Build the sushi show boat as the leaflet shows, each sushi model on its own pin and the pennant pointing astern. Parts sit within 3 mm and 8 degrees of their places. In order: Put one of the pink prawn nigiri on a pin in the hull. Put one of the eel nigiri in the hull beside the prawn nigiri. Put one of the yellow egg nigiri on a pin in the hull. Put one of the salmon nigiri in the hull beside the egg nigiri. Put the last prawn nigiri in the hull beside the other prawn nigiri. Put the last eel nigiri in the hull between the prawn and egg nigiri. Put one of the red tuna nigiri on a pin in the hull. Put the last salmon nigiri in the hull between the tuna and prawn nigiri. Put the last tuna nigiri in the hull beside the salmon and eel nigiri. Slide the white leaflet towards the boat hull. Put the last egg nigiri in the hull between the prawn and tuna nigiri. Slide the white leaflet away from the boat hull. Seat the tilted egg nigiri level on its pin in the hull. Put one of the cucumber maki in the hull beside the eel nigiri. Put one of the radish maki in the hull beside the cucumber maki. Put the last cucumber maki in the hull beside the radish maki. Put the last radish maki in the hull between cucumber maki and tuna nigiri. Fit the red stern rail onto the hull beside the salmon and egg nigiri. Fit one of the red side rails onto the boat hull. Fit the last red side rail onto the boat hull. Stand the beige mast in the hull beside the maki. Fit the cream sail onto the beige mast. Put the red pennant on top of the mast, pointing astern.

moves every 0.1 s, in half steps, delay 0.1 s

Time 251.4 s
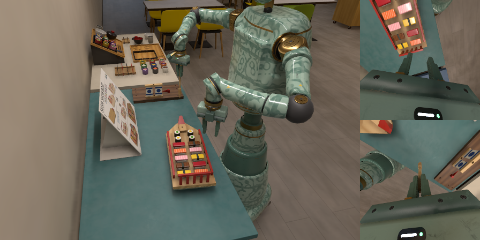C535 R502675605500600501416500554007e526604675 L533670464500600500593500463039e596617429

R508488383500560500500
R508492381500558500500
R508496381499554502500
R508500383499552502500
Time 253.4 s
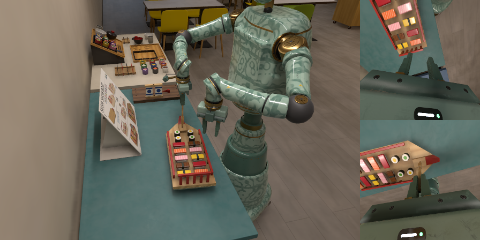C535 R506686546500600500483500599007e506623619 L533670464500600500593500463039e596617429

R502510501
R502510501
R502510501
R500510500
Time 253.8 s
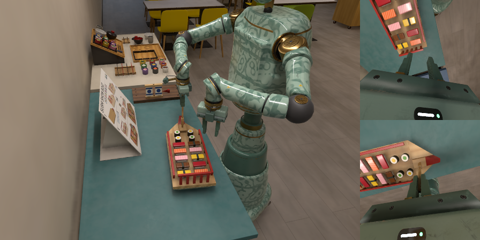C535 R506688546500600500483500599007e507624619 L533670464500600500593500463039e596617429

R500510500
R500510500
R500512500
R499512502
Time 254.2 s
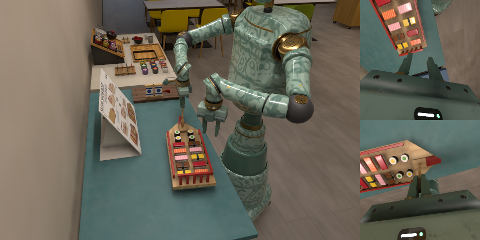C535 R506691546500600500483500599007e507625619 L533670464500600500593500463039e596617429

R499510502
R500508500
R500504500
hold
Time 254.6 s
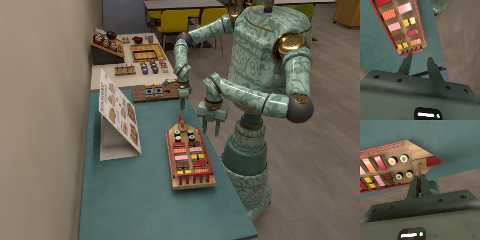C535 R506692546501600500483500599007e508626619 L533670464500600500593500463039e596617429

R499504502499498502500
hold
hold
R500502500500500500513
R500496500
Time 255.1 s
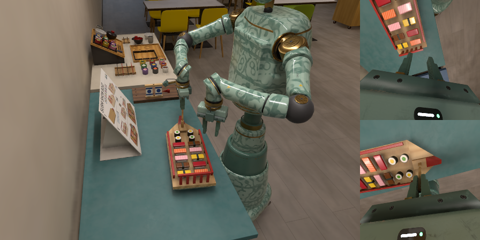C535 R506692546500600500482500598010e508626619 L533670464500600500593500463039e596617429

R500474500
R499448502
R494424511
R487412527500500500503
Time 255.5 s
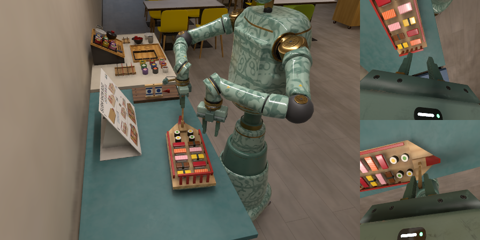C535 R506687546500600500482500598020e507623620 L533670464500600500593500463039e596617429

R472432562
R458464594500500500504
R449488610
R448496611500498500503
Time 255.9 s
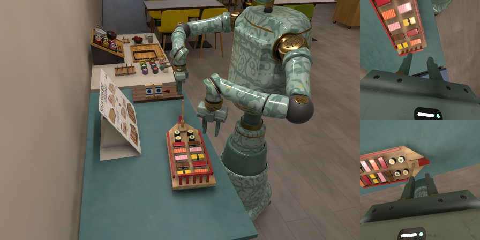C535 R500674558500600500482500598027e505614632 L533670464500600500593500463039e596617428

R450502612
R449506614502498501504
R449512614
R450514612501498498500
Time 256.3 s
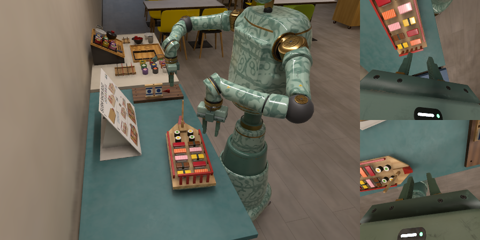C535 R488674582500600499481500598034e511611652 L533670464500600500593500463039e596617428

R449518610
R449520610
R450524610501498503500
R450528610
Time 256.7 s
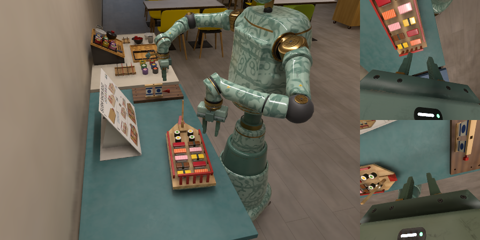C535 R477678605501600500480501598034e518609664 L533670464500600500593500463039e596617428

R451534608500498500500
R452538606
R453548603
R457556597501498503500
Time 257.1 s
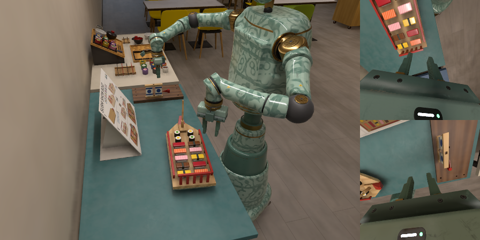C535 R465686630501600500479501598034e523611670 L533670464500600500593500463039e596617428

R463570585
R469580570
R481572540
R493558517
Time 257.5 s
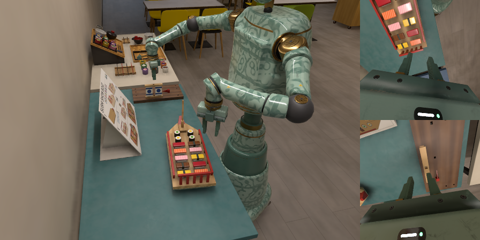C535 R458699646500600500478500597034e522616667 L533670465500600500593500463039e596617428

R497532501
hold
hold
hold
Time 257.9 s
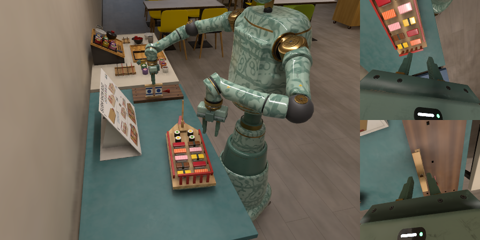C535 R456707648500600500478500598034e521621663 L533670464500600500593500463039e596617429

R499522504
R500544506
R501546504
R499532502
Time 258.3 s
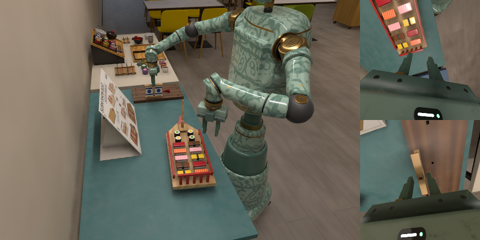C535 R456712648500600500478500598034e520624661 L533670464500600500593500463039e596617429

R502516501
hold
hold
R500500500500500500476
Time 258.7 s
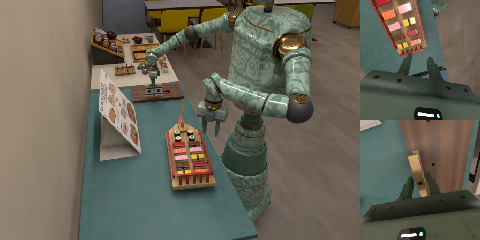C535 R456716649500600500478500598034e520626659 L533670464500600500593500463039e596617429

hold
hold
hold
hold
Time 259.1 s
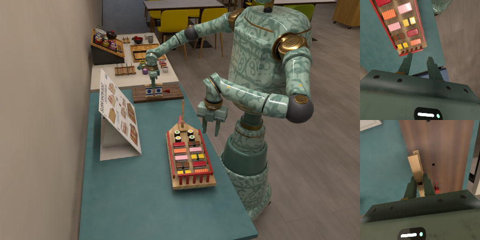C535 R456717649500600500478500598017e520626658 L533670464500600500593500463039e596617429

hold
R500486500
R500474500
R500466500
R501460498500498500500
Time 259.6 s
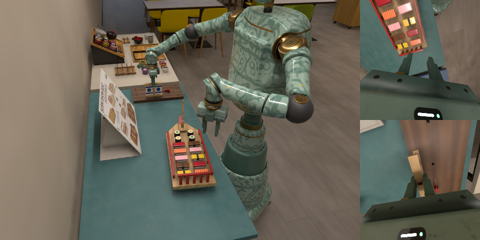C535 R456712649500600500478500598017e520624661 L533670464500600500593500463039e596617429

R502438492500492500500
R509416484500488500500
R517400467498480499500
R526398452499474497500
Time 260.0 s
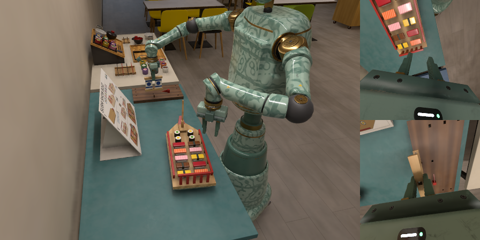C535 R458696645499600500469500595017e523615668 L533670465500600500593500463039e596617429

R533404435499468497500
R539412424499466497500
R544422415499462497500
R545430410499458497500
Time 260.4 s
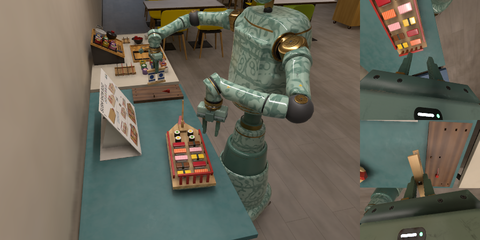C535 R464679633499600500450500587017e524608672 L533670464500600500593500463039e596617429

R549436404499454497500
R550442402499452497500
R550448401500450500500e472476470
R552454395498450499500
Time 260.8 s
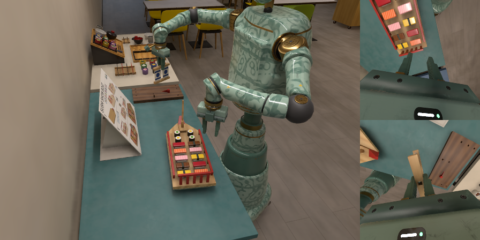C535 R476665611499600501422499562017e521602669 L533670465500600500593500463039e596617429

R554458395499452497500
R555462394499452497500
R552466395498452499500
R555470392498454499500
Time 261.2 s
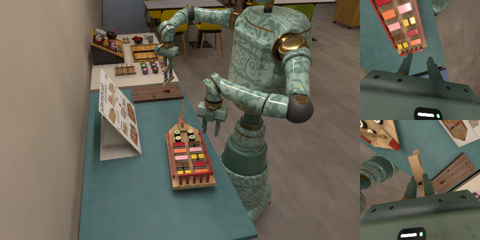C535 R486658592500600500407500536017e515599662 L533670464500600500593500463039e596617429

R555474394498458499500
R555478392498460499500
R555482394498464499500
R557488392500468500500
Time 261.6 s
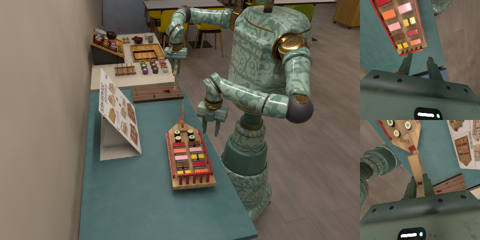C535 R498653570500600500400500505017e507596645 L533670464500600500593500463039e595617428

R555498398500474500500
R550506407498478499500
R533520435498486499500
R517528466
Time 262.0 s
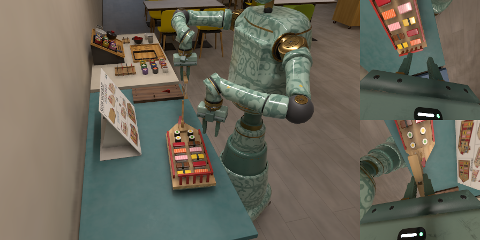C535 R510654548500600501401500486017e502596621 L533670464500600500593500463039e595617428

R506520489
R503508499
hold
hold
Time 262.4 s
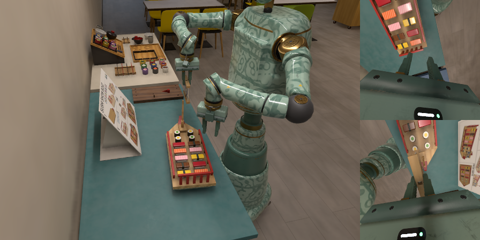C535 R511657547500600500401500486017e502598619 L533670465500600500593500463039e596617429

R489502501
R480504502
R479508502499500502500
R483508501
